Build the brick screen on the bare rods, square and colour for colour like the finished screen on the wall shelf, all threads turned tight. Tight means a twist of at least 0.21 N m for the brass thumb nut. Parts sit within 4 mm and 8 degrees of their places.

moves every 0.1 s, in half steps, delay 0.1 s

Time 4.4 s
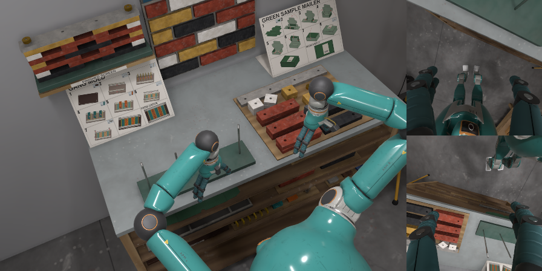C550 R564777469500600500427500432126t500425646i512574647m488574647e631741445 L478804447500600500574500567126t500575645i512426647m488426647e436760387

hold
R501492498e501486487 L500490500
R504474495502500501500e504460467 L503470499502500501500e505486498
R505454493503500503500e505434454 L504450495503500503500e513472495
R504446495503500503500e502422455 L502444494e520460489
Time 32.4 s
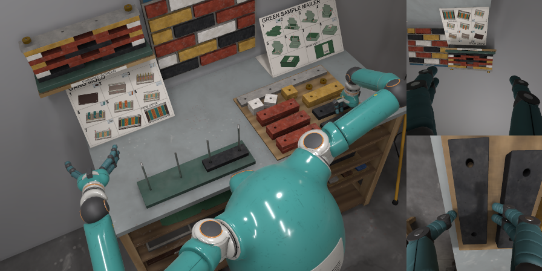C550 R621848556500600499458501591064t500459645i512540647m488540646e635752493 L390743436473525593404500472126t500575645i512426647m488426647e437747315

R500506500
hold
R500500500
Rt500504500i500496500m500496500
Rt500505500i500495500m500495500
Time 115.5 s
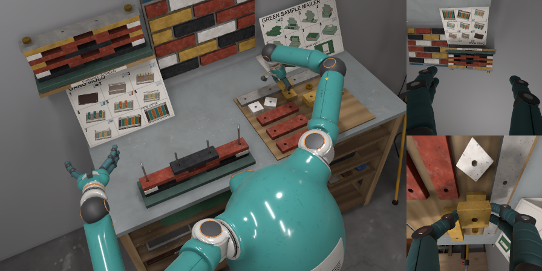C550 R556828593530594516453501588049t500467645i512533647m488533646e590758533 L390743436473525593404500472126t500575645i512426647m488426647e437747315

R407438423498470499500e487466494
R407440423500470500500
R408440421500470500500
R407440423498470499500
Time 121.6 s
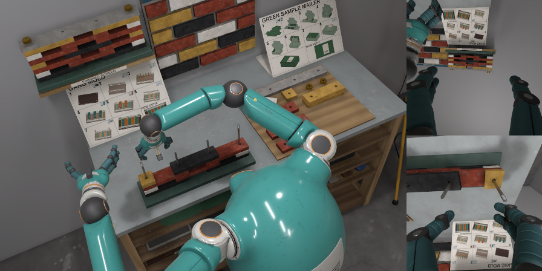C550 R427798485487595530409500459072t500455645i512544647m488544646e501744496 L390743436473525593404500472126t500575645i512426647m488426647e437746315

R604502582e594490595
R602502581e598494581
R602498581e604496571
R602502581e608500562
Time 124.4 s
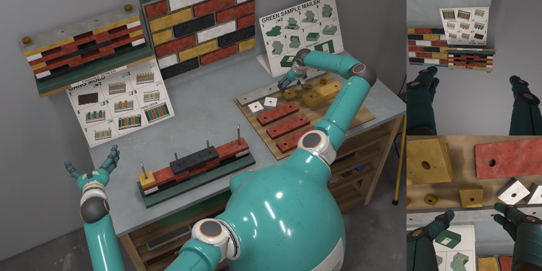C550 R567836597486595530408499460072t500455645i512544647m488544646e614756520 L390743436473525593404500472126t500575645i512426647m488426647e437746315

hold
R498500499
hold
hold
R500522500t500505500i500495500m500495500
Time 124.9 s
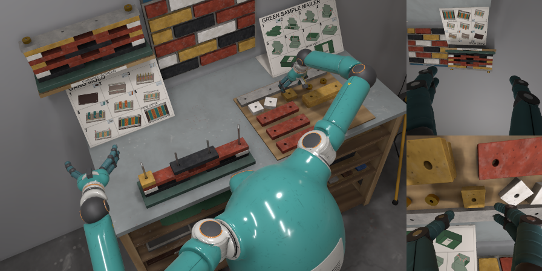C550 R567836598486594530408500460072t500455645i512544647m488544646e614757520 L390743436473525593404500472126t500575645i512426647m488426647e437746315

R502544501
R502556501t500505500m500495500
R500556500t500505500i500495500m500495500e487510514
R501548498t500505500i500495500m500495500e488506512
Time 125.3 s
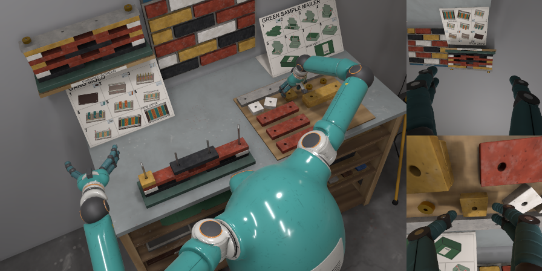C550 R567845598486595530408499460063t500459645i512540647m488539646e612759522 L390743436473525593404500472126t500575645i512426647m488426647e437746315

R500530500t500505500i500495500m500495500
R500518500t500505500i500495500m500495500
Rt500505500i500495500m500495500
Rt500499500i500495500m500500501
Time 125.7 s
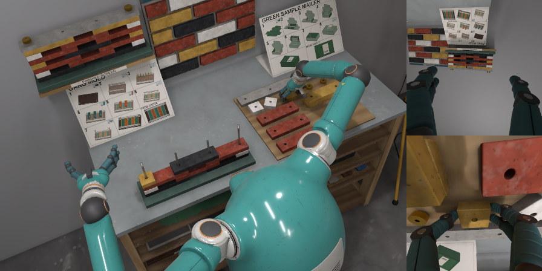C550 R567851597486594530408499460054t500464645i512535647m488535647e610760524 L390743436473525593404500472126t500575645i512426647m488426647e437746315

Rt500512497i500490498m500491498
Rt500526492i500480495m500480495
R502498501t500537486i500472492m500472491
R502474501t500535487m500473492
R499442497t500535487i500472492m500471492
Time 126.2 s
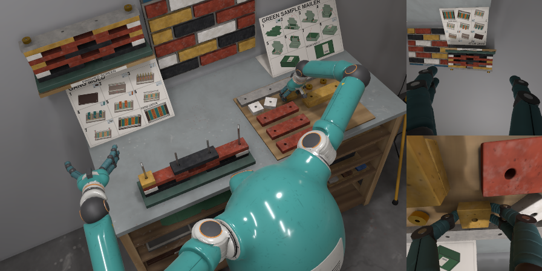C550 R568851597486595529408499460050t500467645i512533646m488533646e610760524 L390743436473525593404500472126t500575645i512426647m488426647e437746315

R490410487502494501500
R480394472500486500500
R458402445500470500500
R440426422500454500500
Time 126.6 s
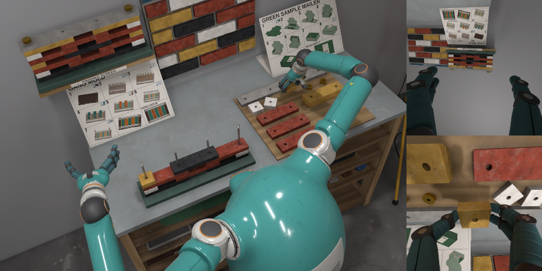C550 R564831593484594529412499453049t500467645i512533646m488533646e615755519 L390743436473525593404500472126t500575645i512426647m488426647e437746315

R432438410500446500500
R429440406500444500500
R428440406498444499500
R427440407498444499500
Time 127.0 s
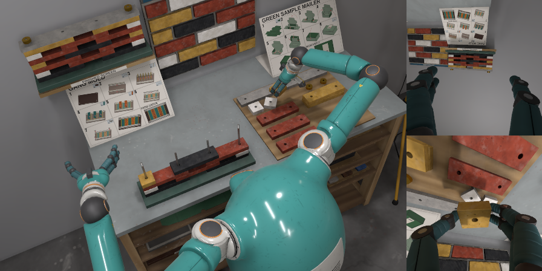C550 R550817574474594521437500423049t500467645i512533646m488533646e620752513 L390743436473525593404500472126t500575645i512426647m488426647e437746315

R427440407499444502500
R428440406499444502500
R426444405498446499500
R424452404498446499500
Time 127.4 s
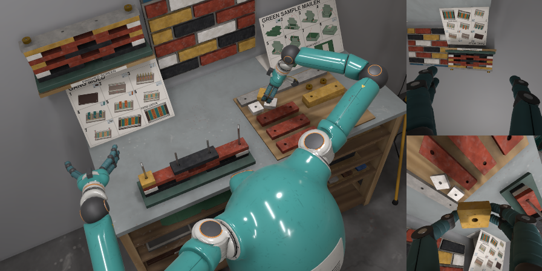C550 R534804553468594509473500404049t500467645i512533646m488533646e620750513 L390743436473525593404500472126t500575645i512426647m488426647e437746315

R423466401498444499500
R420478398499444502500e451490533
R420490398499446502500e443486536
R426494405500450500500
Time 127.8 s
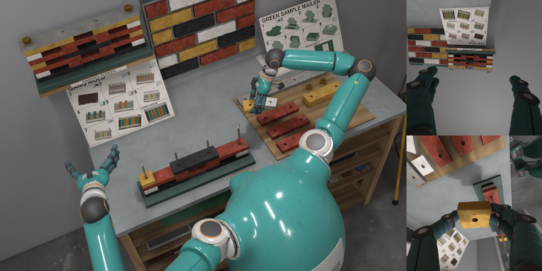C550 R517798532467594495514500401049t500467645i512533646m488533646e611749519 L390743436473525593404500472126t500575645i512426647m488426647e437746315

R441500424498460499500
R459502449498472499500
R481500474499486502500
R495498491
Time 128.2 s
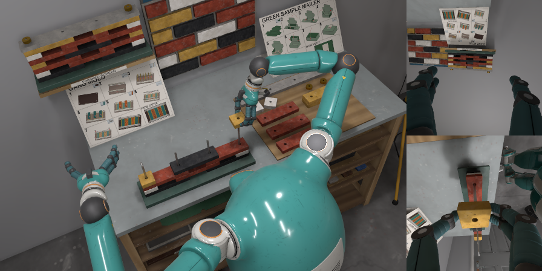C550 R506797517470594486540499408049t500467645i512533646m488533646e599747526 L390743436473525593404500472126t500575645i512426647m488426647e437746315

hold
hold
R501508503
R503516503
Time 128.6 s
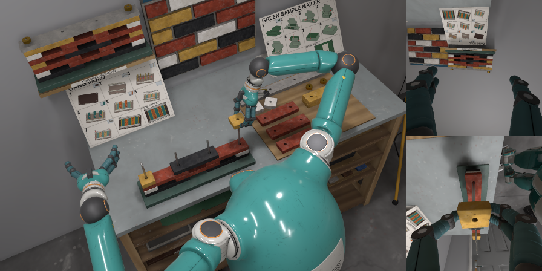C550 R506797517469594486540499408049t500467645i512533646m488533646e598747527 L390743436473525593404500472126t500575645i512426647m488426647e437746315

R504518502
R502520501
R500534500
R500550500
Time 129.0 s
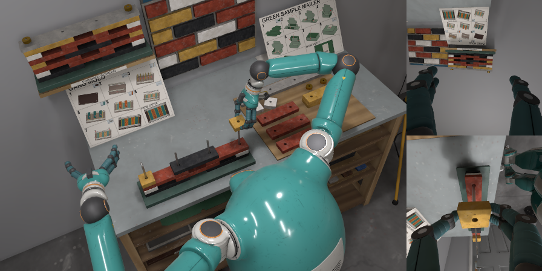C550 R506802517469594486540499408049t500467645i512533646m488533646e599748527 L390743436473525593404500472126t500575645i512426647m488426647e437746315

R500564500
R500572500e495514507
R500574500e492516508
R498572499e492516509
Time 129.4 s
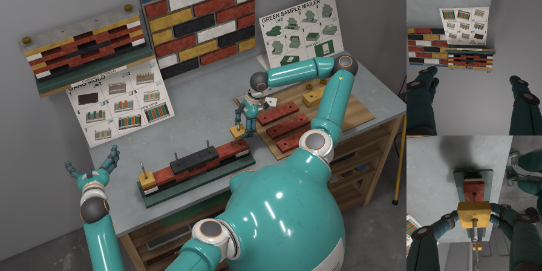C550 R506816517470594485540499408049t500467645i512533646m488533646e599752528 L390743436473525593404500472126t500575645i512426647m488426647e437746315

R500562500e490520509
R501550498e492516508
R500532500
R500522500
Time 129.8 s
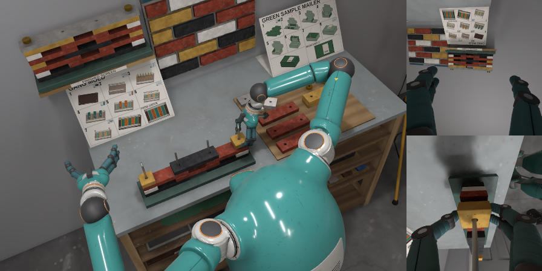C550 R506829516469594485540499408049t500467645i512533646m488533646e597755530 L390743436473525593404500472126t500575645i512426647m488426647e437746315

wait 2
R502500501
hold
Rt500527492i500478495m500478494
Rt500509498i500492499m500492499
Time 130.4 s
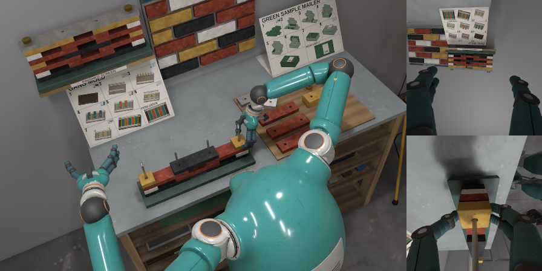C550 R506830517469594485540499408050t500466645i512534646m488533646e597756530 L390743436473525593404500472126t500575645i512426647m488426647e437746315

Rt500499500i500501500m500501500
Rt500498500i500502500m500502500
R500498500t500497500i500503500m500503500
R500476500t500497500i500504500m500504500
R500448500t500490500i500509500m500509500
R498416499t500492500
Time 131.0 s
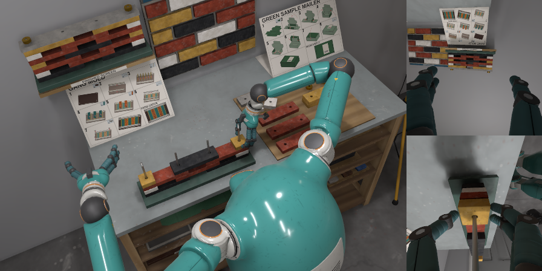C550 R506827517469594485540499408058t500462645i512537646m488537646e597756530 L390743436473525593404500472126t500575645i512426647m488426647e437746315

R502394501
R515384505
R534392506500500496500
R571430513502500490500
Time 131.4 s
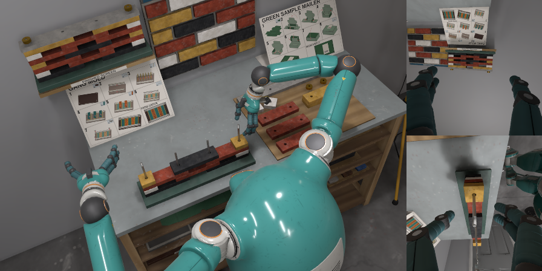C550 R509805517469594486540499408072t500455645i512544646m488544646e600750526 L390743436473525593404500472126t500575645i512426647m488426647e437746315

R602470522506500487500
R616504524506500485500
R616524524507500483500
R608550523507500483500
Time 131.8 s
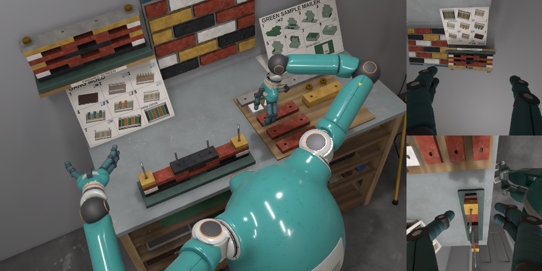C550 R530799522478597490540499408072t500455645i512544646m488544646e614749517 L391743436473525593404500472126t500575645i512426647m488426647e437746315

R595570522505500483500
R580588517505500483500e535510465
R568598514507500483500
R562600514509500484500
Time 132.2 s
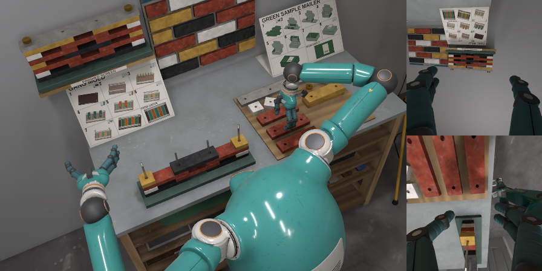C550 R550815526490599494540498408072t500455645i512544646m488544646e625750506 L390743436473525593404500472126t500575645i512426647m488426647e437746315

R556596511506502485500
R544574508505502489500
R530552506504500491500
R515526505
